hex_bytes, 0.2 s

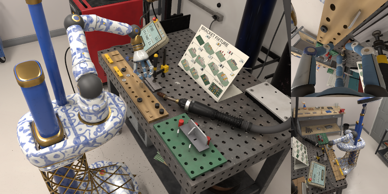R 4 905 1201, 25 85 -46, 85 3 52, 36, tips 0 -26 146, 23 13 147, -22 13 146. Base. Camera 1031, 0 66 75, 100 0 0

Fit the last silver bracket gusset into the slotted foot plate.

A5581B75B8136A18ADBF5800800800800800800800800800800800800
